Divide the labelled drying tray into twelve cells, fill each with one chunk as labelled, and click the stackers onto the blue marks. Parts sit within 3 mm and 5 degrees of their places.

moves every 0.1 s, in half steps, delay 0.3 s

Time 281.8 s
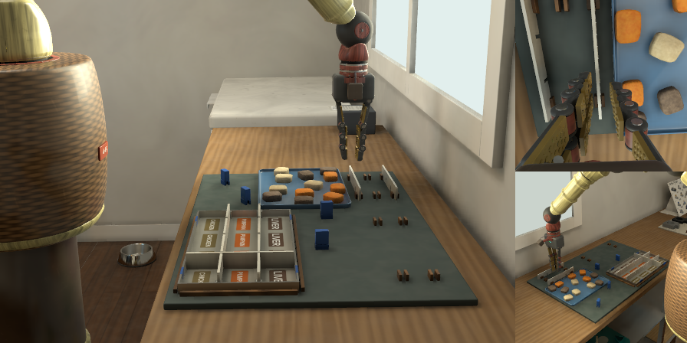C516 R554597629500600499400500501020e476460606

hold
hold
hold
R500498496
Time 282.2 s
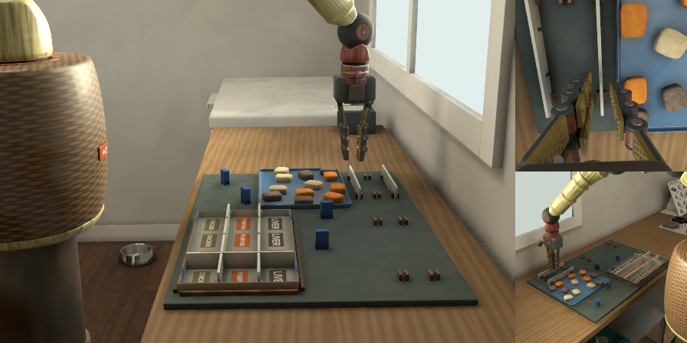C516 R555598629500600500400500500020e476461607

hold
hold
hold
R495504476
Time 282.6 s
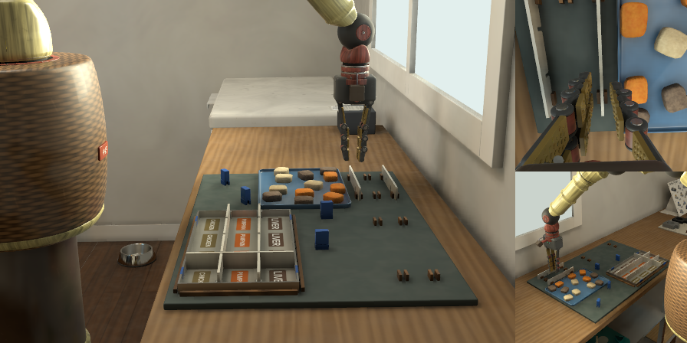C516 R555598629500600500400500501020e477462607

R495518456
R495536452
R495548465
R497544481
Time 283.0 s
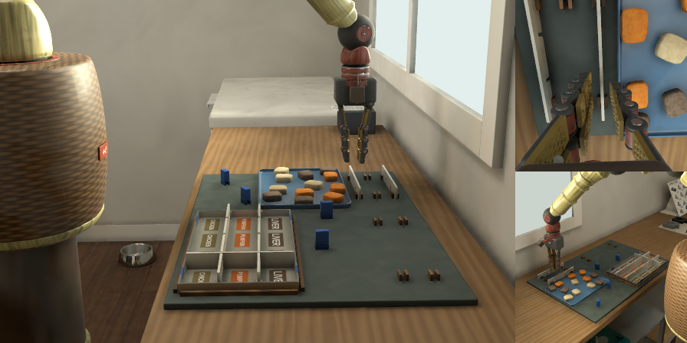C516 R555599626501600500400501501020e477462606

R496530494501500498480
R496512498
R494504498
hold
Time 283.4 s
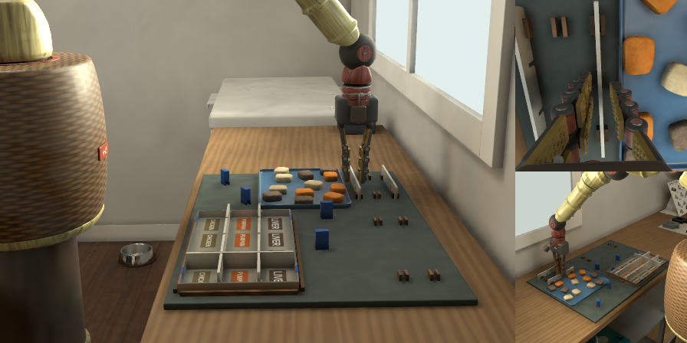C516 R555609620500600500400500501020e479468602

hold
hold
hold
R498496499
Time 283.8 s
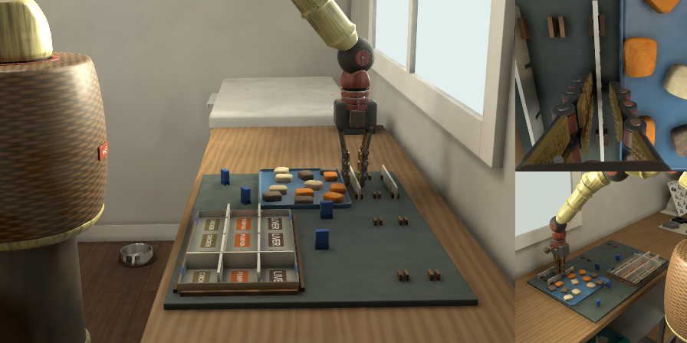C516 R555610620501600500400501501016e479469602

hold
hold
hold
hold
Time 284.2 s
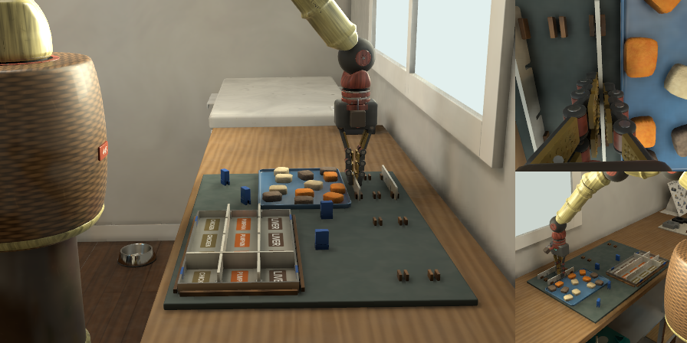C516 R555611620501600500400501501004e479469602

R496494498
hold
R496494498
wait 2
R496472498
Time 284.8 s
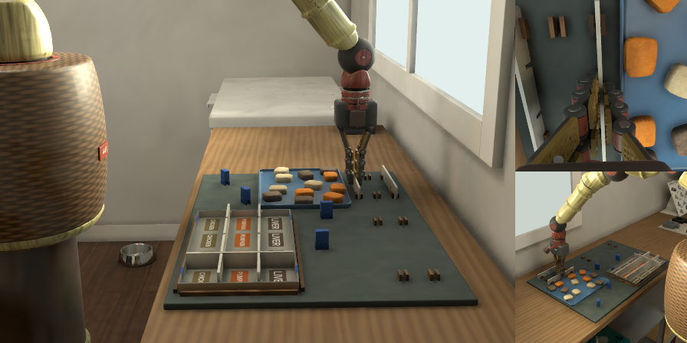C516 R555610620501600500400501501003e479469602

R495446496
R484430478500490500500
R469436456499480502500
R457460438499470502500
R450482428499464502500
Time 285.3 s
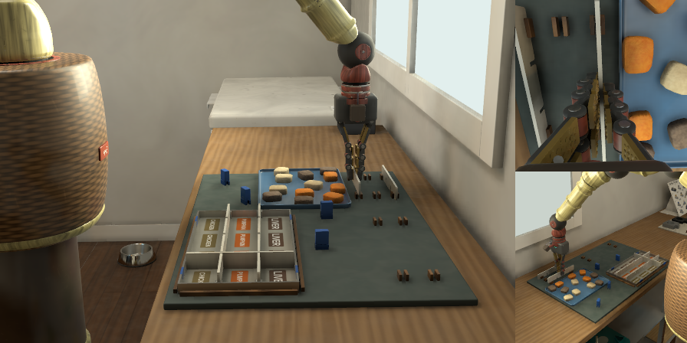C516 R555605620501600500400501501003e478464602

R448498425499462502500
R448496423500462500500
R446496424499462502500
R444496423499462502500
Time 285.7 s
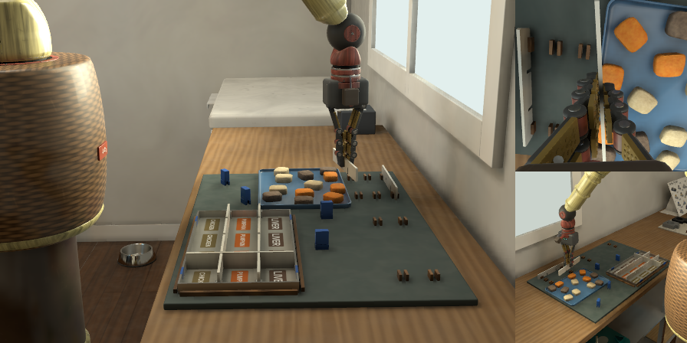C516 R546597608501600500402501480003e474452595

R444496423499462502500
R446496424500462500500
R448496425500462500500
R446496424500462500500
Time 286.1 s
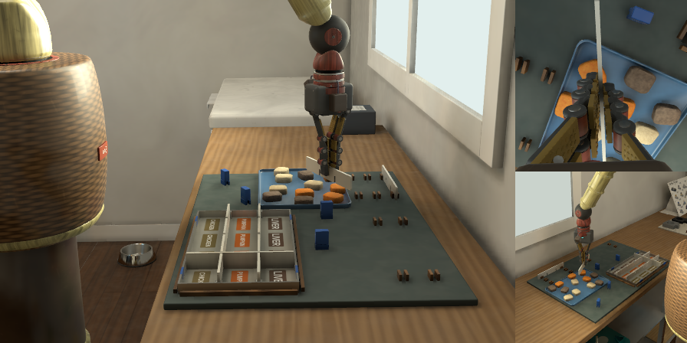C516 R535597592501600500411501454003e471445586

R444496423499462502500
R446496424499462502500
R446496424499462502500
R446498424500462500500
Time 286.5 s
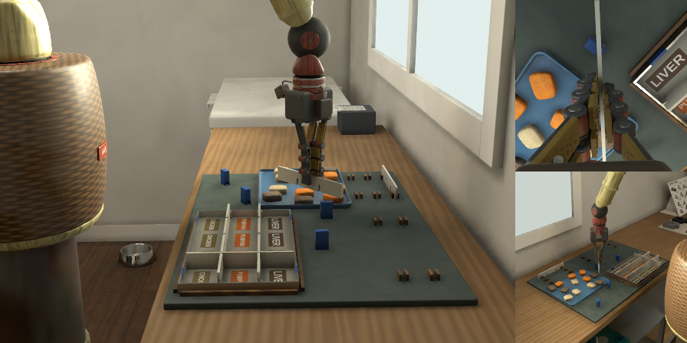C516 R524597576501600501428502431003e467440576

R446496424498462499500
R446496424498462499500
R446496424500462500500
R446498424499462502500
